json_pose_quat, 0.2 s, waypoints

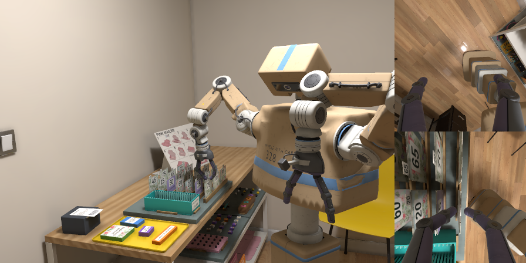R 91 -534 131, -19 -5 -98, -62 78 8, 13, tips 0 -15 146, 0 15 146. L 287 291 295, 0 0 -100, 0 -100 0, 126, tips 0 75 146, 0 -74 147. Base. Camera 941 928 659, -47 -86 -18, -87 49 -5
{"right": {"position": [0.091, -0.534, 0.131], "rotation": [0.096, 0.328, -0.940, -0.007], "gripper": 0.013, "thumb": [0.000, -0.015, 0.146], "index": [0.000, 0.015, 0.146]}, "left": {"position": [0.287, 0.291, 0.295], "rotation": [0.000, 1.000, 0.000, -0.001], "gripper": 0.126, "thumb": [0.000, 0.075, 0.146], "index": [0.000, -0.074, 0.147]}, "base": [0.000, 0.000, 0.000]}

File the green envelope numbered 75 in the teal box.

{"right": {"position": [0.092, -0.535, 0.130], "rotation": [0.096, 0.329, -0.940, -0.005], "gripper": 0.014, "thumb": [0.000, -0.016, 0.146]}, "left": {"rotation": [0.001, 1.000, 0.000, -0.001]}}
